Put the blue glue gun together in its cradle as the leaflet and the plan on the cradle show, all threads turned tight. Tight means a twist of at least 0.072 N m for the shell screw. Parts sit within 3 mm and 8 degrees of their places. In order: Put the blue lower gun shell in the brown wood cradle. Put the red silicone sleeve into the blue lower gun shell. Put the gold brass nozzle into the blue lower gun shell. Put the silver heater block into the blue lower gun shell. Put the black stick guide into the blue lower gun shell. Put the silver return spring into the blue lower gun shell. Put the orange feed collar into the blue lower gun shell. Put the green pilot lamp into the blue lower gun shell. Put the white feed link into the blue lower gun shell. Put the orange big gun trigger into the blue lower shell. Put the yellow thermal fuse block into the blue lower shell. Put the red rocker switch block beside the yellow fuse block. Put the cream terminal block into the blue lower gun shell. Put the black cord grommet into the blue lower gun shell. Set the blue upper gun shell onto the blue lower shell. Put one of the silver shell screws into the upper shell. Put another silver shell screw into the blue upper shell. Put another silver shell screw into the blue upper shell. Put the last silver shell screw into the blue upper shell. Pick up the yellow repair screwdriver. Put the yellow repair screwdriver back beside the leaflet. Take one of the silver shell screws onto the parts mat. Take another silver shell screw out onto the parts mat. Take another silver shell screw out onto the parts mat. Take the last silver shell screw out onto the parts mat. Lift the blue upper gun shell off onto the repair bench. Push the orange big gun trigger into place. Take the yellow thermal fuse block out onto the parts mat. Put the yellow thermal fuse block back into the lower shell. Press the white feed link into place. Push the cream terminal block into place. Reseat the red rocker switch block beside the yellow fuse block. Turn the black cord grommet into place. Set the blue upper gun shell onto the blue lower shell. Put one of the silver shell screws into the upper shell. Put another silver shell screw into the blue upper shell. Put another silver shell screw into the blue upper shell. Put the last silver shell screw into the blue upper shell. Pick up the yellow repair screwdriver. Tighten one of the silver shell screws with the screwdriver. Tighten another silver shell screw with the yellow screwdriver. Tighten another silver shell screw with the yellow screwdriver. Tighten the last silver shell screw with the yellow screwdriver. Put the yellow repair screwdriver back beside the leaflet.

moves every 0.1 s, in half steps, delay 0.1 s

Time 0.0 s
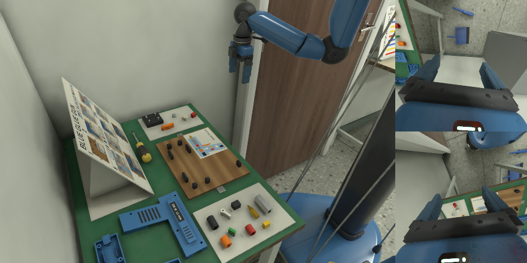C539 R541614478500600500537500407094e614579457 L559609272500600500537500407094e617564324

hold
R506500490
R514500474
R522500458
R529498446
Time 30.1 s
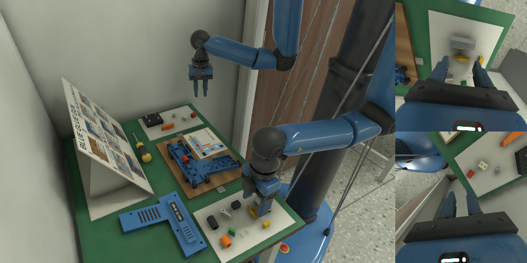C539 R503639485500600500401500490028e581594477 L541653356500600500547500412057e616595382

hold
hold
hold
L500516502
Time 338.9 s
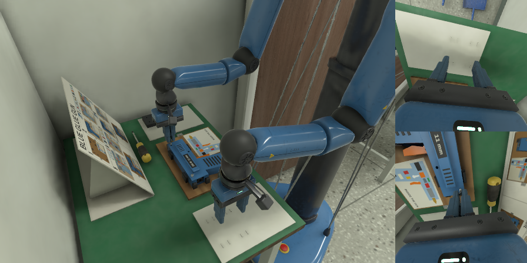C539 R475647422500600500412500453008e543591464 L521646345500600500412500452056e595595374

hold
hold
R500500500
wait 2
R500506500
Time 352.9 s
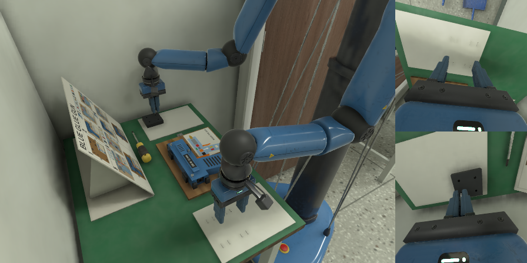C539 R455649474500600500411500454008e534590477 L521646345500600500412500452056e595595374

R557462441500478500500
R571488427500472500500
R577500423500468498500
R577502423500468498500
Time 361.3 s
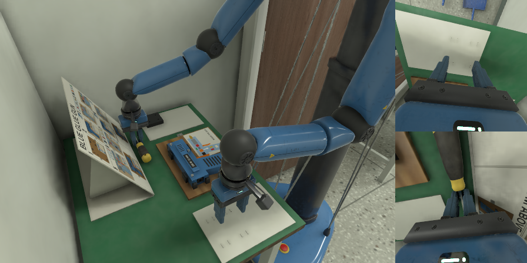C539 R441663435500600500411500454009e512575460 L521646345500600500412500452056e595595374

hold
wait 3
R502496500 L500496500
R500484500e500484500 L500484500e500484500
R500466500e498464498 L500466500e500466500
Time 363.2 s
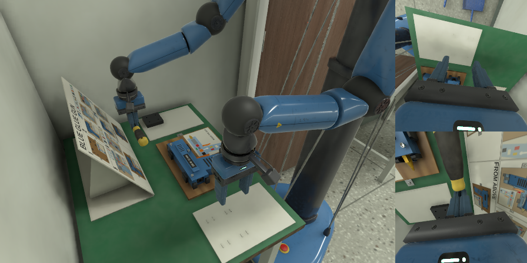C539 R441643435500600500411500454005e512555460 L521626344500600500412500452056e595575374

R520490486492494492500 L502498502500500500503
R540484470482490484500 L500496504500502502500
R558478457472486478500 L490486522500516510500
R572474449466482472500 L478472544502530518500
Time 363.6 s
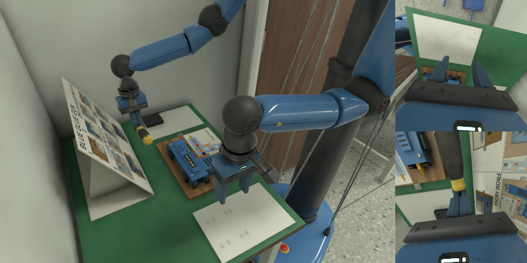C539 R447641431508599491414502449005e513556460 L521626345499600500411499454056e596575374

R575470445464480470500 L467458564502544524503
R575468443462478468500 L461452578502552530500
R577466443462478468500 L459448586504556532500
R575466445462480468500 L457448586504558532500
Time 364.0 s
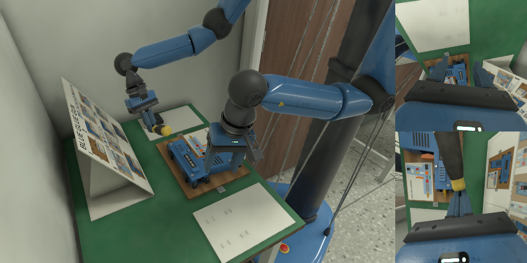C539 R464635419533589468424505435005e517559462 L513616361480598505403481487059e600575377

R575466445464480468500 L457446586504558534500
R572466449466480470500 L459446586504558534500
R556474461472486478500 L461446586504558534500
R538482474480490484500 L463448584504554532500
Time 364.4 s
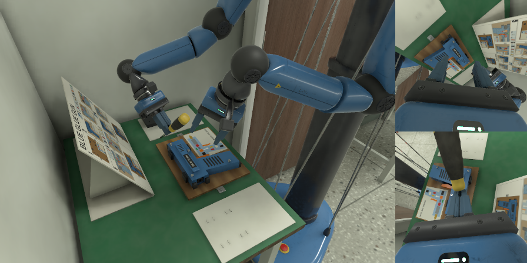C539 R480628407556568454436502424005e517559460 L504604380462590521415457529059e602576378

R518490488 L471458568504544526500
L480470550502532518500
R502498500500500498500 L490484526502516510500
hold
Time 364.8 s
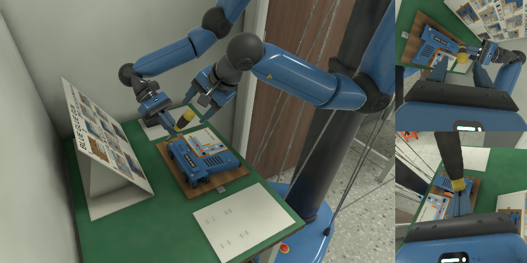C539 R483626405561562452438500421005e516558459 L498596393455582535435443551059e600575378

hold
hold
hold
L500500500
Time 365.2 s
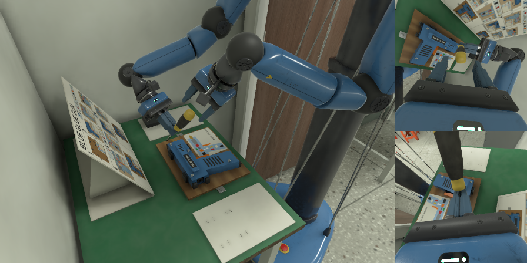C539 R483626405562562452438500421005e516558459 L498596394455582536436442551059e600575378

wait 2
L490518508
L480536516
L474548520
L470552522
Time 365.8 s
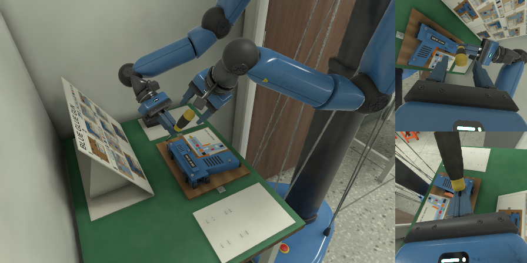C539 R483626405562562452438500421005e516558459 L496600395455582536436443551059e599575378

L470552524
L472550522
L480538516
L486524510
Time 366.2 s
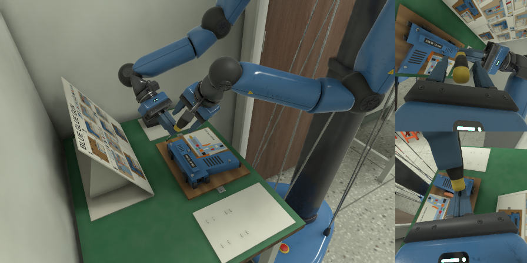C539 R483626405562562452438500421005e516558459 L489612400455582536436443551059e595575378

L494512506
hold
hold
L502498500500500500460
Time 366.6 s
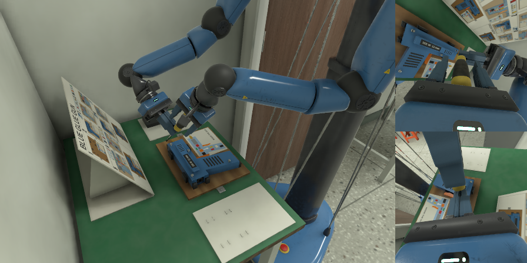C539 R483626405562562452438500421005e516558459 L487616402455582536436442551059e593575379

L502498500500500500460
L500500500500500500460
L500500500
hold
L500498500500500500460
L500500500500500500468
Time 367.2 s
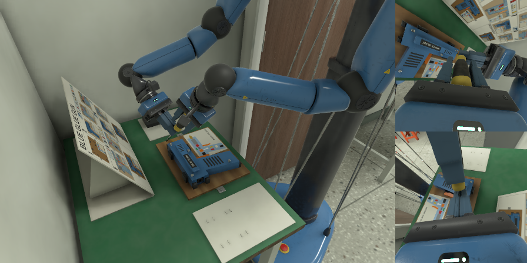C539 R483626405562562452438500421005e516558459 L487616402455582536436442551032e593575379

hold
hold
hold
R500500500500500500521
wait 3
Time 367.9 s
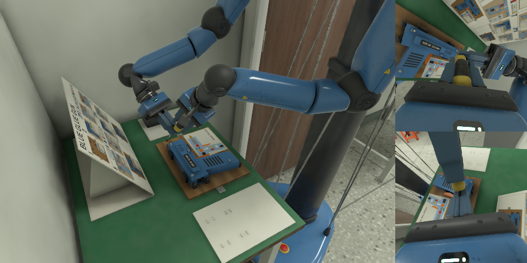C539 R483626405562562452438500422005e516558459 L487616402455582536436442551030e593575379

hold
hold
hold
hold
R486482512
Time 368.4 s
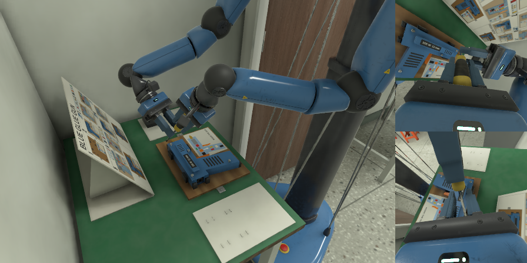C539 R483626405562562452438500422026e516558459 L487616402455582536436443551030e593575379

R470468526498498502500
R468468536492492510500
R478474542486484518500 L500498502500498498500
R496488544480474530500 L500498502506484490500
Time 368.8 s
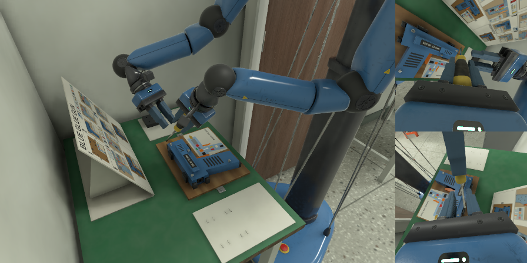C539 R478620411560563452442494419026e514557462 L487616402455582536435443550030e593575379

R512502542472466540500 L498496504516466482500
R520510540470460544500 L494494506524446470500
R520510540472458544500 L492494508530428460500
R520510540474458544500 L492496510532418458500
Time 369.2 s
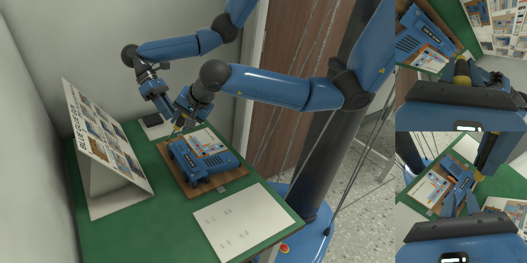C539 R480621420552571453472462412026e524564467 L486615403459585533414452518030e590574379

R520512540474458542500 L490496512532414458500
R518510540476456542500 L490496512532412458500
R518510542478454542500 L492496512530410458500
R520510542480452542500 L492496512526410460500
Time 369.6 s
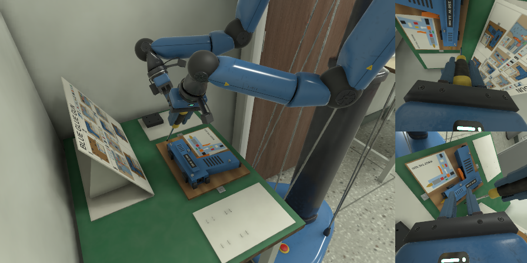C539 R484623430543578455517444419026e536570472 L484615406467589530415485450030e583573380

R520510540482452542500 L492496512522408460500
R520510540484452542500 L492498514522406462500
R518510542486450542500 L492496514520404464500
R520510542488448542500 L492498514516404466500
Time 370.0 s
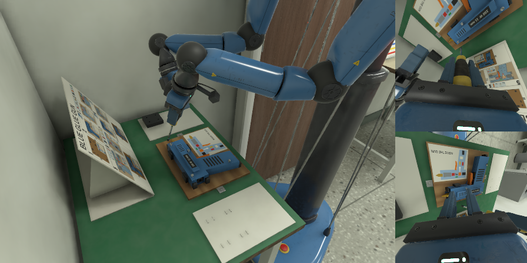C539 R488625439532585457561447441026e547574475 L482614408475594525469517406030e576570382

R520512544490448540534 L492498514514404468500
R518522542490448540500 L492498514514402470500
R518536540488450538500 L492498514512402472500
R518556534486456534500 L492500514508402472500
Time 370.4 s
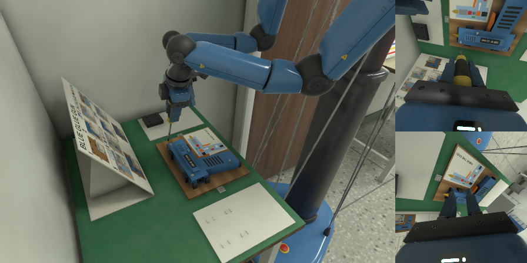C539 R492630448521590461592468476026e559575478 L480614412482597519545525414030e569567385

R514572530486462530500 L492498514506400474500
R514580526484466528500 L492498516504398476500
R514578524484468526500 L492500516502398478500
R512564522488474522500 L492502516500398482500
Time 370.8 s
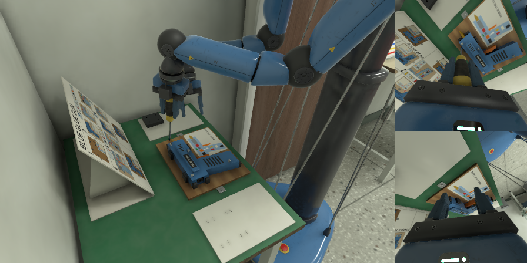C539 R496646455513588454599489507060e566576478 L478614415490599512595513473030e562564389

R508546516492480516500 L494502516498398484500
R504524508496488508500 L494500516498398486500
R502506502 L494500516496400488500
L494502514494414490500
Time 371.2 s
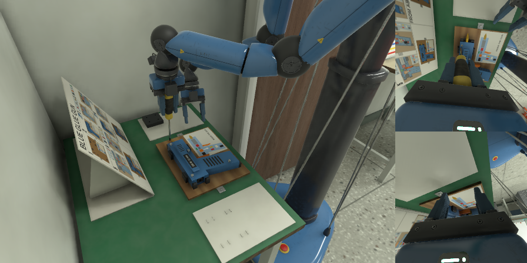C539 R497654458510586451598500520060e566576478 L477615419496600504588501548030e556559393

L496504510494430494500
L498514506496456498500
L500522504500480498500
L502514502
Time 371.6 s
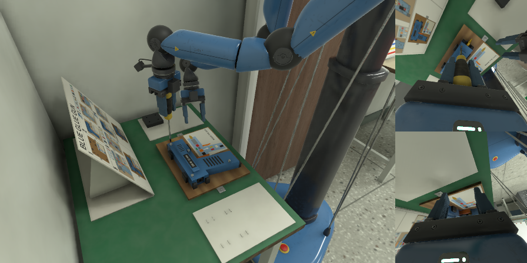C539 R497654458510587451598500520060e566576478 L476617421500600500558500581030e552556396

L500502500
hold
hold
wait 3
L500508500
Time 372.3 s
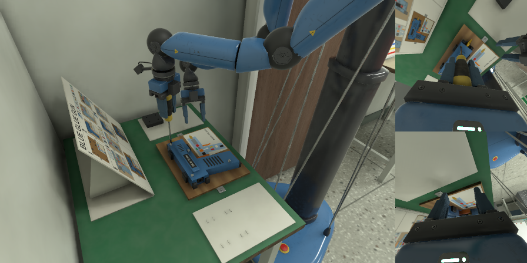C539 R497654458510587451598500520060e566576478 L476619421500600500557500582030e552555396

L500516500500508500500
L500512502500548500500
L502510500500592500500
L502510500500610500500
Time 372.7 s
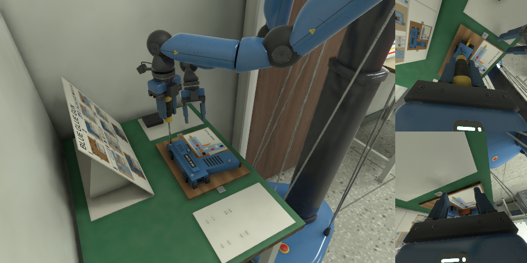C539 R498654458510587451598500520060e566576478 L476620421500600500576500565030e551555396

L502510500500614500500
L502510498500614500500
L500510498500616500500
L500510498500616500500
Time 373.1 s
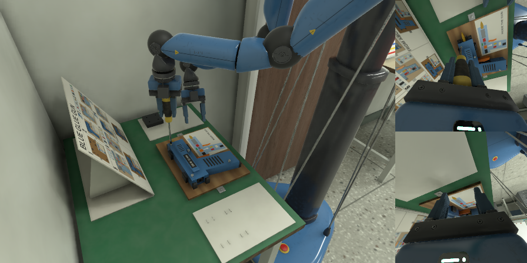C539 R497654458510587451598500520060e566576478 L476620421500600500599500484030e551555396

L500510498500616500500
L500510498500614500500
L500510500500614500500
L500510500500614500500
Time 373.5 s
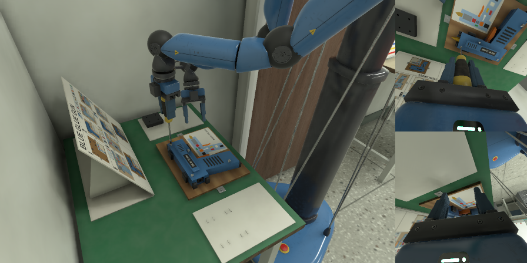C539 R497654458510587451598500520060e566576478 L476620421500600500551500414030e551555396

L500510500500616500500
L500510500500616500500
L500510500500616500500
L500510498500616500500
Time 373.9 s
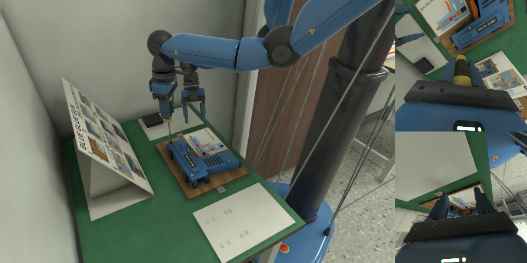C539 R497654458510587451598500520060e566576478 L476620421500600499466499406030e551555396

L500510498502614500500
L500510500502614500500
L502510500500616500500
L502510500500616500500
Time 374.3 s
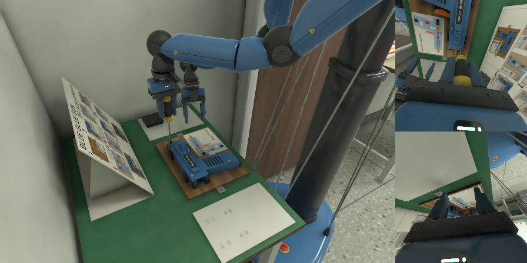C539 R497654458510587451598500520060e566576478 L476620421500600500406500465030e551554396

L502510500500614500500
L502510500500614500500
L502510500502616500500
L502510498502616500500
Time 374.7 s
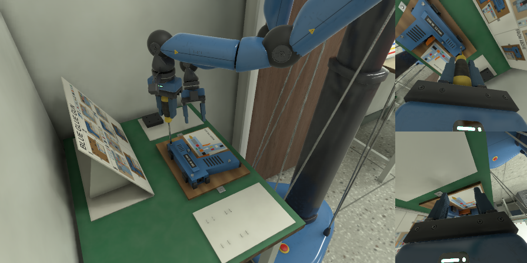C539 R497654458510587451598500520060e566576478 L476620421500600499413501550030e551555397

L502510500502614500500
L502510500500614500500
L502510500500608500500
L500510500500568500500
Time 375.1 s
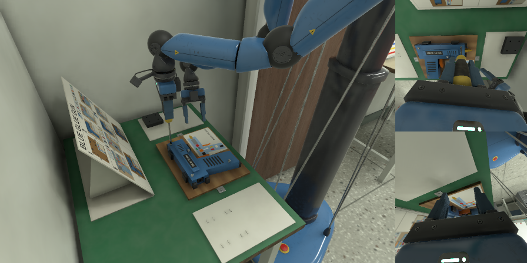C539 R497654458510587451598500520060e566576478 L476620421500600499482501598030e551555396

hold
L500510498502504500500
hold
hold
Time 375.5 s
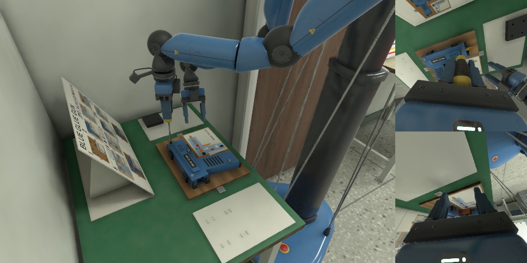C539 R497654458510587451598500520060e566576478 L476620421500600500501500600030e551555396

L502502500
L502496500500492500500
L500494500500450500500
L500494500500408500500
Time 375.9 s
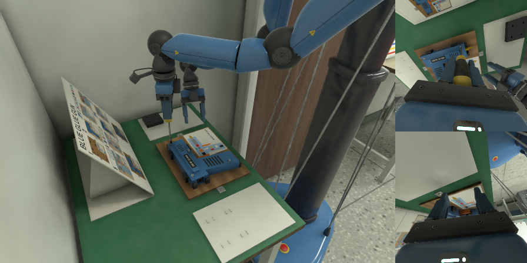C539 R497654458510587451598500520060e566576478 L476620421500600500493500600030e552555396

L502498500500390500500
L500498500500386500500
L500498500500384500500
L500498500500384500500
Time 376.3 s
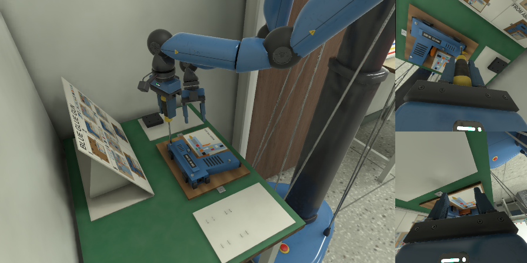C539 R497654458510587451598500520060e566576478 L476619421500600500421500562030e552555396

L500500500500384500500
L500500500500384500500
L500500500500384500500
L500498500500386500500
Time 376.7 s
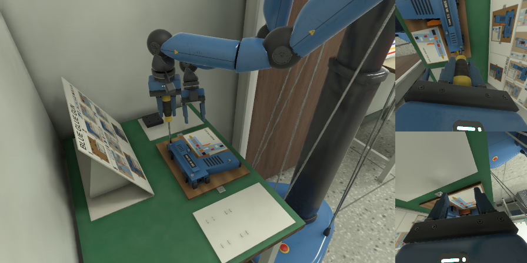C539 R497654458510587451598500520060e566576478 L476619421500600500403500477030e552555396

L502498500500386500500
L502500500500384500500
L500500500500384500500
L500498500500386500500
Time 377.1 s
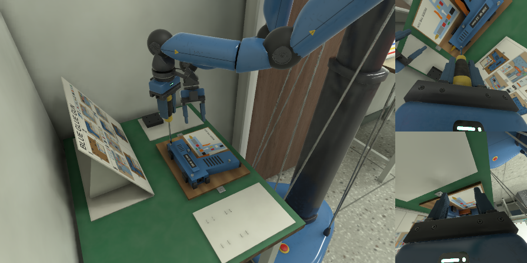C539 R497654458510587451598500520060e566576478 L476619421500600500456500410030e552555396

L500498498500386500500
L502500498500384500500
L502500500500384500500
L500498500500386500500
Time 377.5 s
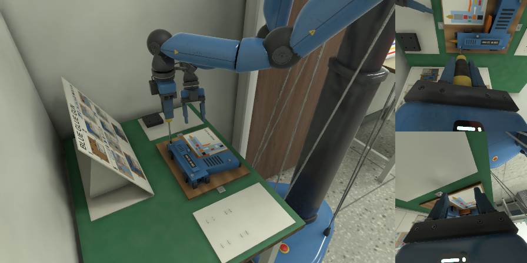C539 R497654458510587451598500520060e566576478 L476619421500600500542500409030e552555396

L500498500500384502500
L500500500500384502500
L502500502500386500500
L500500500500392500500
